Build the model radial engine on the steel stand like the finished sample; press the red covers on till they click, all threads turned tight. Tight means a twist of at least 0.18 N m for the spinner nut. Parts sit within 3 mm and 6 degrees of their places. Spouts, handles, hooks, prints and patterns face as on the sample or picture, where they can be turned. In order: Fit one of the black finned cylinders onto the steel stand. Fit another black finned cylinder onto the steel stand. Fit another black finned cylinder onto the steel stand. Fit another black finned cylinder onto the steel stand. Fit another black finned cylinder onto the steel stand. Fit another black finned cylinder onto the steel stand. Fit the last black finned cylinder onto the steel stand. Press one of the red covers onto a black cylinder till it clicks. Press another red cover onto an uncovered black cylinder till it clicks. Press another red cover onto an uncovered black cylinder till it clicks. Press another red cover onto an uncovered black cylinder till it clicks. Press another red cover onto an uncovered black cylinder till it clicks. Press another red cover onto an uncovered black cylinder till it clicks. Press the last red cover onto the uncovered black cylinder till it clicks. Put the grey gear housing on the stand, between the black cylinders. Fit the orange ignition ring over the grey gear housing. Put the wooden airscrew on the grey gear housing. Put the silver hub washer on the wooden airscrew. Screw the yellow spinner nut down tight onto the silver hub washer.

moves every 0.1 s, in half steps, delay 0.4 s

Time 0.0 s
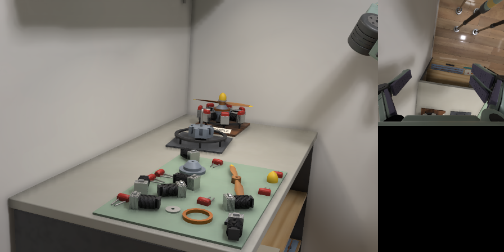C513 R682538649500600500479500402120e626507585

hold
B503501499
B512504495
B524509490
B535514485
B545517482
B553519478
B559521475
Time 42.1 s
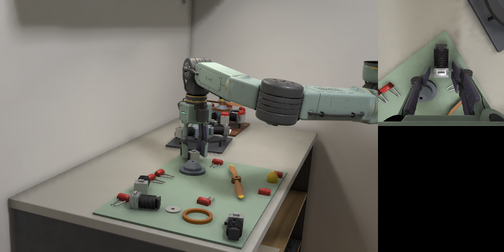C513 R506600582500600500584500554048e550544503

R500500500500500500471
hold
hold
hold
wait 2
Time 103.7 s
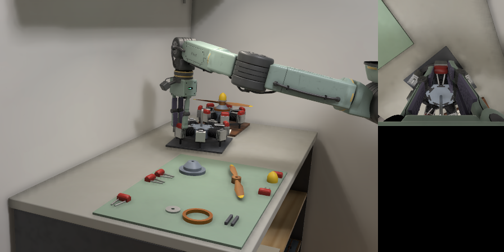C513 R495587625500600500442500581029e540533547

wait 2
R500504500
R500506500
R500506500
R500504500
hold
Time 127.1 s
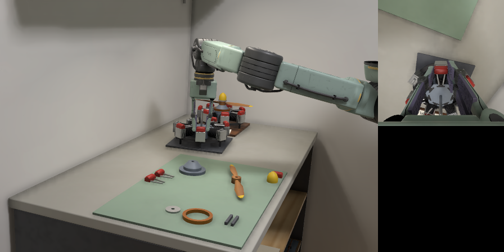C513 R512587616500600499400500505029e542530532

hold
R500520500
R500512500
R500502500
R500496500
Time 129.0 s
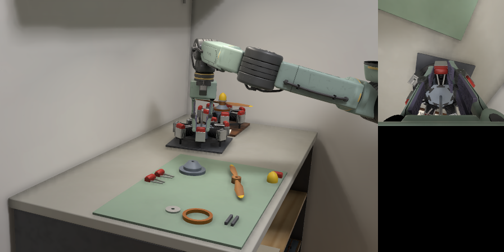C513 R512588616500600499400500505029e542530532

hold
hold
hold
R500498500
hold
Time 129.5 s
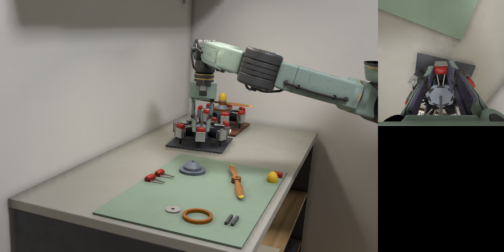C513 R512588616500600499400500505033e542530531

R500492500
R500480500
R505464496
R514450487502504501500
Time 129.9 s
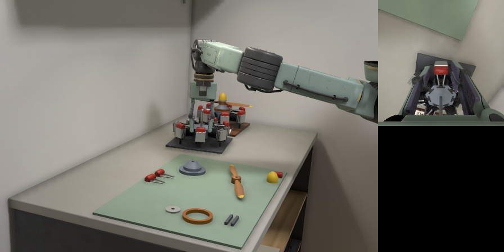C513 R512588616500600498400500505045e542530532

R531454467502508501500e512486459
R554472440500512500500e520490431
R570490422501514498500e528494411
R578502414501516498500e535504403
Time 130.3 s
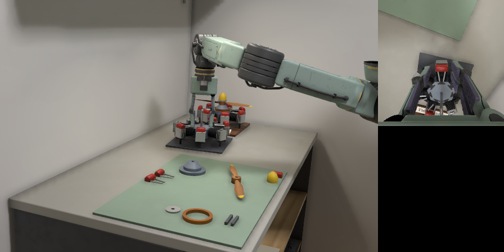C513 R513582615500600499400500505045e543528532

R583510410499518497500
R583512410499518497500
R577510416501516498500
R568510425499516497500
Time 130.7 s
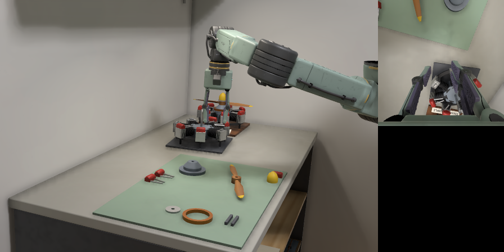C513 R524577602499600500401499514045e547525518

R553510442499512497500
R535506464499508497500
R520504479
R509502491
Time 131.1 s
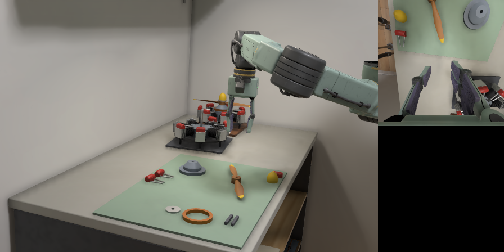C513 R541579584499600500404499527045e557527497

R502502496
hold
R500500500
hold
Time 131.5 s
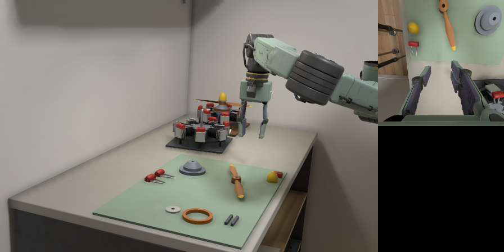C513 R548580576500600500405500532045e564528488

hold
R498500499
R497500496 B499498500
R497500492 B499496500
R497500489e505510491 B500494500
R494500486 B500492500
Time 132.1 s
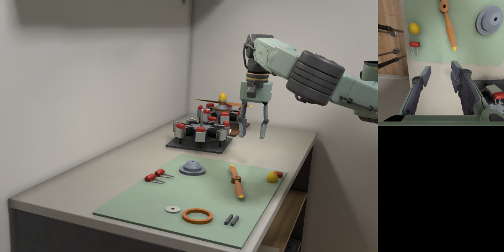C513 R548581576500600500405500532045e564528488

R490500484 B500490500
R490498479 B499489500
R490500477 B499488500
R488502476 B499487500
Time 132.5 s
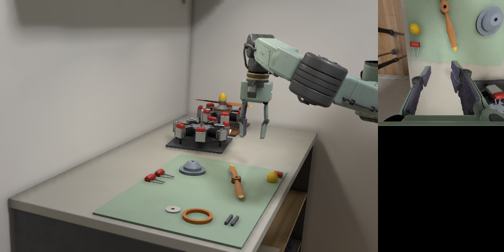C513 R548581576500600500405500532045e566529488

R487500473 B500485500
R489500474 B500485499
R487500473 B499484499
R486500470 B499484500
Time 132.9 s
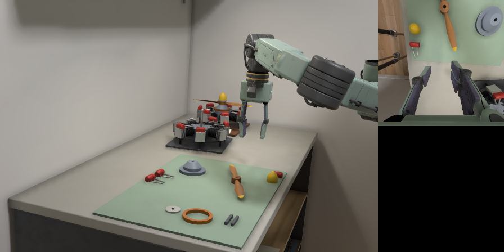C513 R548580576500600500405500532045e570531489

R486500470 B499484500
R485500472 B499484500
R486500470 B499484500
R489500474e514512487 B500485500
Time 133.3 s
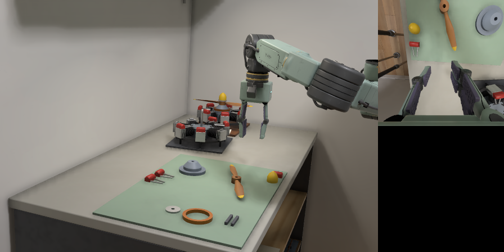C513 R548581576500600500405500532045e577532492

R489500474 B500486500
R489500478 B500488500
R491500482 B499490500
R493500483 B499491499
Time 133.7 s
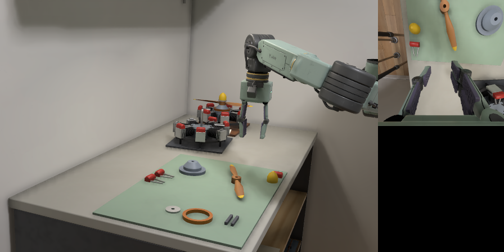C513 R549580576500600500405500532045e584533494

R494500486 B499492500
R496500491 B500494500
R497500494 B500496500
R498500495
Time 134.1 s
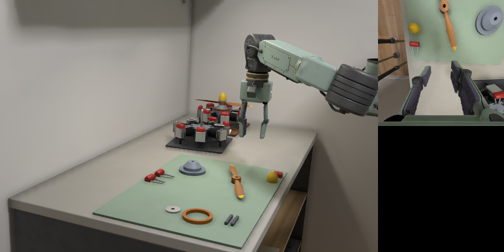C513 R548580576500600500405500532045e588535497

hold
R500500500
hold
hold
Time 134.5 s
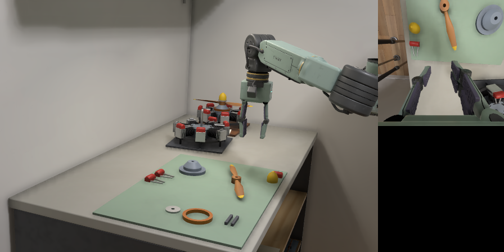C513 R549580577500600500405500532045e591535499

hold
R507504490500502500500e517482493
R517508480500504500500e536472483
R535514462500508500500e554492470
R549522444500510500500
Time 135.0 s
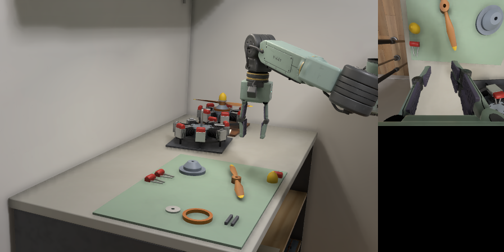C513 R549580577500600500405500532045e591535499

R556528436500512500500
R556530436500512500500
R545530449500510500500
R529526466501506498500
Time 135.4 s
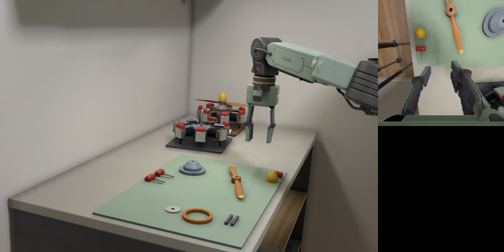C513 R554583571500600500407500536045e598532495

R515522485
R505516496
R500508500
R500504500
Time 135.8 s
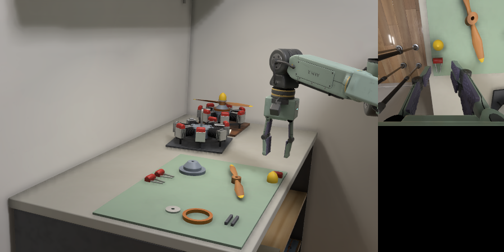C513 R565589559499600500410499543045e616539486

hold
hold
hold
R498510499500498500500
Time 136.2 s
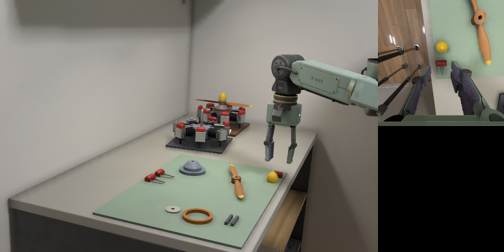C513 R566592557500600500410500544045e619542485

R498522499499496502500
R500536500499494502500
R500542500500494500500
R498536499
R498524499
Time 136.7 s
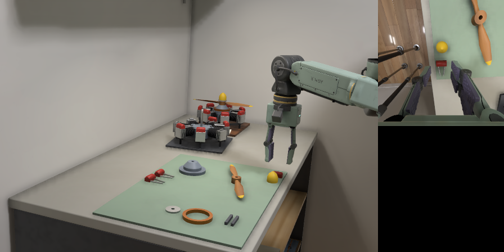C513 R566593557500600500410500543045e619542485

R500512500
R500504500
hold
hold
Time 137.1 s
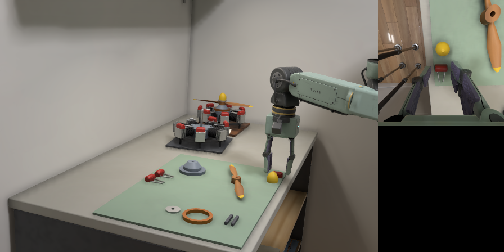C513 R565601557500600500408500540045e619546485

R500500500500500500472
hold
hold
hold
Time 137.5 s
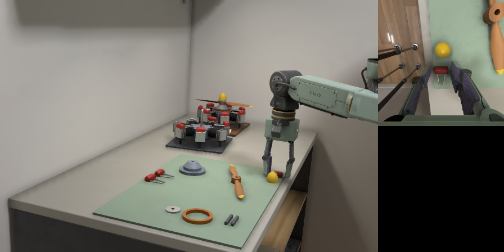C513 R565603557500600500408500540045e619546485

hold
hold
hold
hold
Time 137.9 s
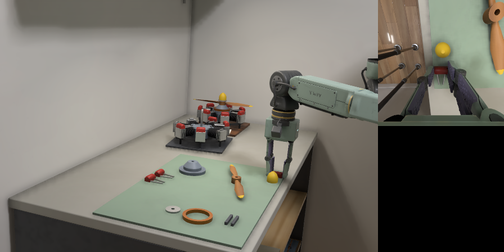C513 R565603557500600500408500540030e619546485

R500498500
R500484500
R499466502
R494444508500504500500e483480507
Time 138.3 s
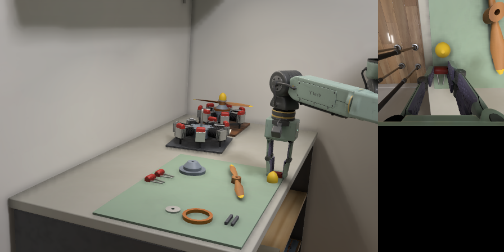C513 R565603557500600500408500540029e619546485

R484428519500508500500
R464432542500520500500
R445444566500530500500
R432460582500538500500
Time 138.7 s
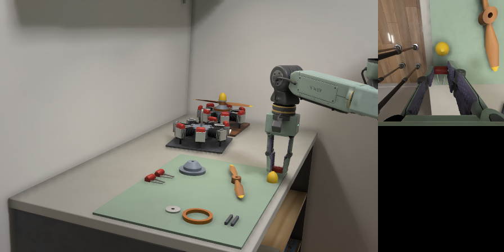C513 R565597557500600500408500540029e619544485

R424470589500542500500
R419474595500546500500
R419480595502546501500
R418482597501546503500e404500590
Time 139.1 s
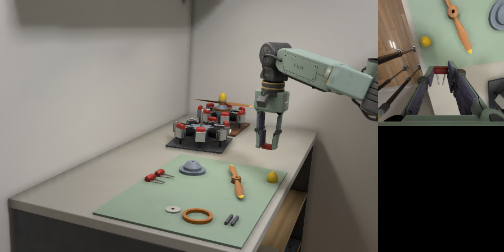C513 R556584568500600500416500555029e605537490

R418482597501546503500e420480594
R417482599501546503500e433464598
R418480597501546503500e439472604
R418480597501546503500
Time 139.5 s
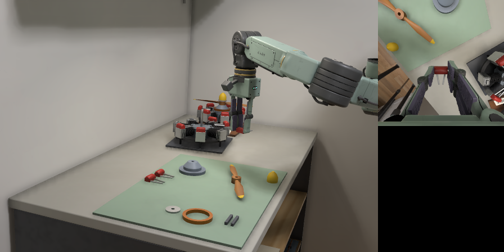C513 R539579588501600500440501580029e581533507

R416482596501546503500
R416484596501546503500
R416486596501546503500
R419494591501544503500
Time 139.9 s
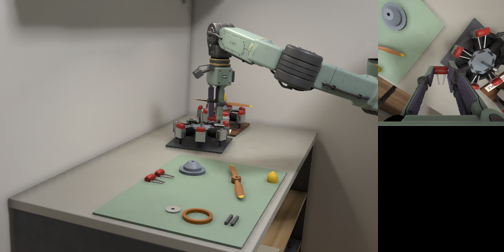C513 R521574610501600499470501596029e565528529

R424504585501542503500
R440522568501534503500
R457536548500524504500
R476538521500512504500
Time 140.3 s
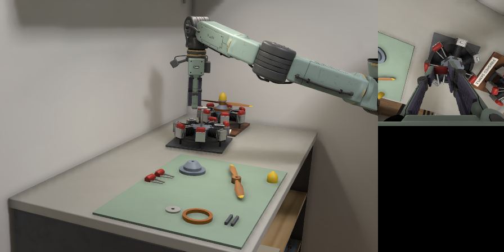C513 R504570631502600499504501600029e555527556

R488534505
R496532498
R498528499
R500524500
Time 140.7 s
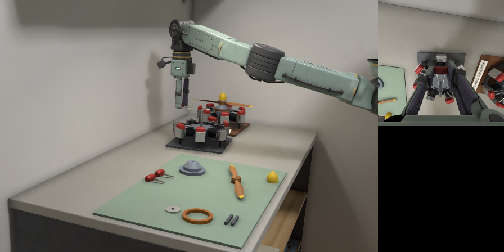C513 R493575644501600499526501597029e553530579

R500520500
R500516500
R498512499
hold
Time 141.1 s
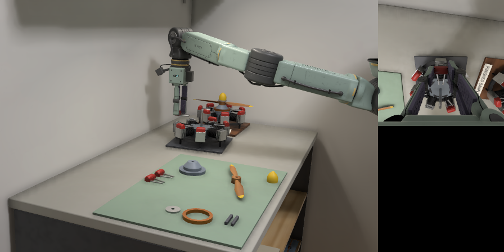C513 R492581644500600499527501596029e552533579

R501502498
hold
R500500500
hold
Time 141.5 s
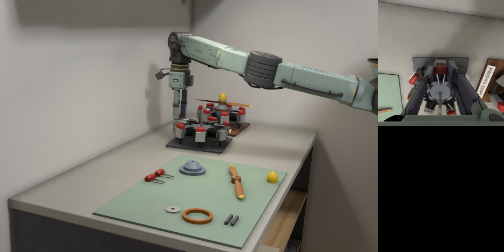C513 R492584644500600499527501596029e552535578

hold
R498504499502502501500
R498506499
R498508499500502500500
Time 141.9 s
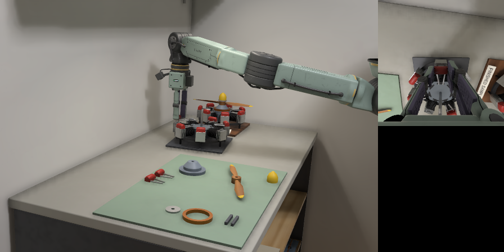C513 R492584644500600499527501596029e552535578

R500510500
R500512500
R500512500
R500514500
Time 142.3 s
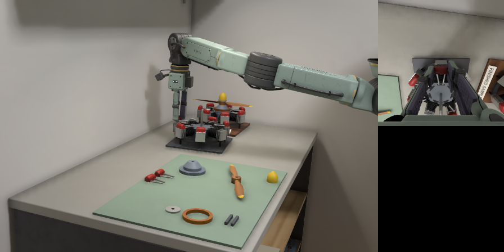C513 R491585644500600500528500596029e552536577

R500520500
R500526500
R500532500
hold
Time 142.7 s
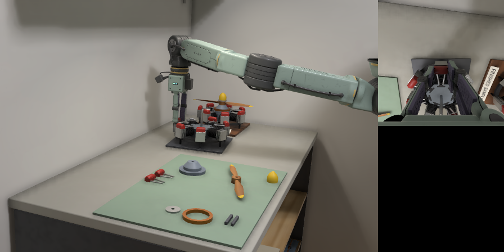C513 R491587644500600500528500596029e551537577

hold
R500522500
R500514500
R500506500
R500498500
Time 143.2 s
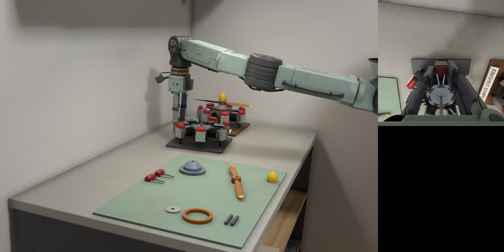C513 R491587644499600500528500596029e551537577

R500496500
R500494500
hold
hold
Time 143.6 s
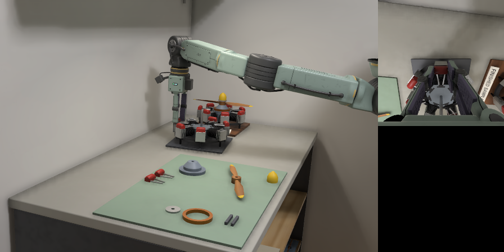C513 R491587644500600500528500596029e551537577

hold
hold
hold
R500504500
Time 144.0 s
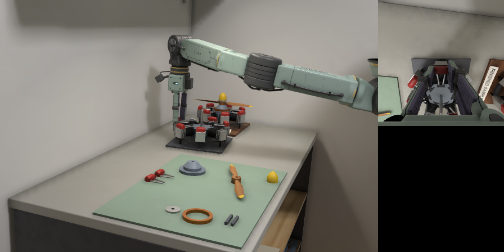C513 R491587644500600500528500596029e551536577

R500506500
R500506500
R500504500
R500504500
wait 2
R500504500500500500515
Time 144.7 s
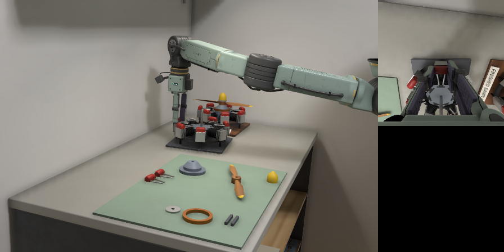C513 R491587644500600500528500596029e551537577

hold
hold
hold
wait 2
R500492500
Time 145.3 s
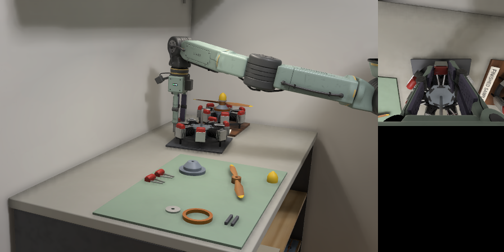C513 R491588644500600500528500596036e551537577

R500476500
R498466487
R494464463500502500500
R490472432500504500500
R486486405500506500500
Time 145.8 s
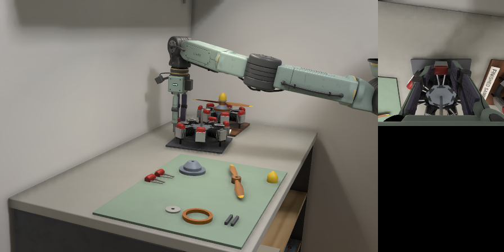C513 R491587644500600500528500596044e551537577

R483500385501508498500
R483508376501508498500
R483510372500508500500
R482512369498508499500
